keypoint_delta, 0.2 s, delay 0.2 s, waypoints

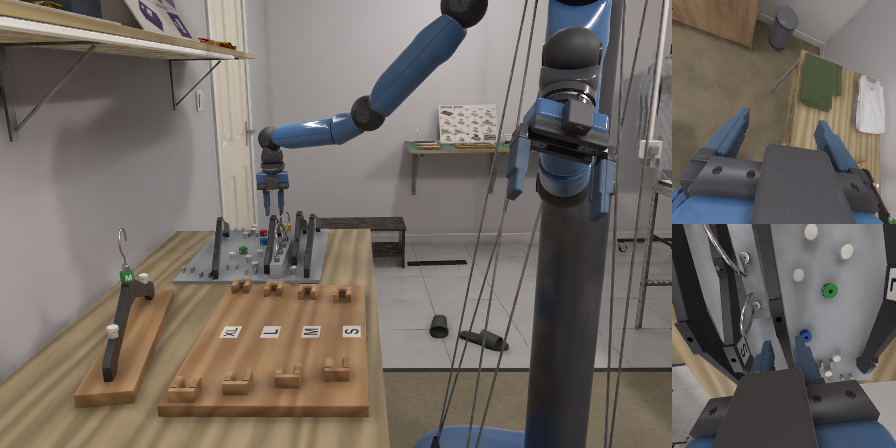R -199 398 1682, 0 100 0, -100 0 -1, 31. L 267 149 668, -25 77 -59, -96 -27 6, 94. Base. Camera 528, -1 25 97, 100 2 0

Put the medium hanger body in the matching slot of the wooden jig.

R499522500502499500502500500 L500500500499501502500499499 B500500500
